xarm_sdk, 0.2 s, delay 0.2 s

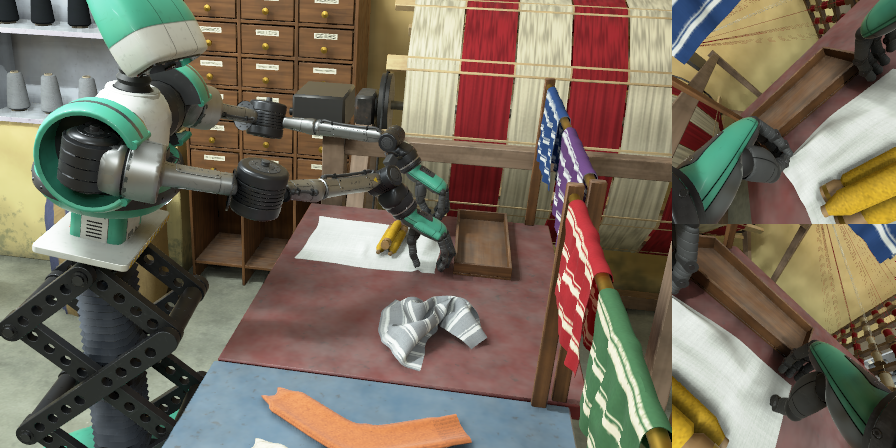R 661 120 816, 4 1 -100, 100 1 4, 35, tips 15 22 124, 21 72 126, 4 73 126, -12 73 121, -28 75 109. L 670 325 836, 4 0 -100, -98 20 -4, 0, tips 14 -50 120, 21 -56 125, 5 -54 123, -13 -52 122, -28 -54 109. Base. Camera 563 -1357 1513, -7 92 -39, 100 9 3
right.set_servo_cartesian([661.3, 119.9, 815.7, 177.9, -0.5, 90.6])
right.set_gripper_position(312)
right.move_thumb(14.7, 22.1, 124.4)
right.move_index(20.8, 71.9, 125.7)
right.move_middle(3.8, 72.8, 125.6)
right.move_ring(-12.5, 73.0, 121.4)
right.move_little(-27.8, 74.6, 109.1)
left.set_servo_cartesian([670.3, 324.7, 836.1, -177.6, 0.3, -101.4])
left.set_gripper_position(0)
left.move_thumb(14.4, -50.0, 120.1)
left.move_index(21.5, -55.6, 124.7)
left.move_middle(4.5, -53.8, 123.4)
left.move_ring(-12.8, -52.2, 122.0)
left.move_little(-28.1, -54.3, 108.8)
base.move(0.0, 0.0, 0.0)

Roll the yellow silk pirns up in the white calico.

right.set_servo_cartesian([658.7, 119.9, 811.2, 177.7, -0.4, 90.5])
right.set_gripper_position(133)
right.move_thumb(15.6, 36.6, 121.1)
right.move_index(20.7, 63.5, 123.7)
right.move_middle(3.8, 67.7, 123.6)
right.move_ring(-12.5, 66.0, 121.4)
right.move_little(-27.8, 67.6, 109.1)
left.set_servo_cartesian([671.2, 324.9, 835.6, -177.6, 0.3, -101.4])
left.move_thumb(17.2, -59.6, 115.3)
left.move_index(20.4, -46.0, 120.6)
left.move_middle(3.9, -52.7, 123.1)
left.move_little(-28.0, -54.3, 108.8)
base.move(0.1, -0.1, 0.0)
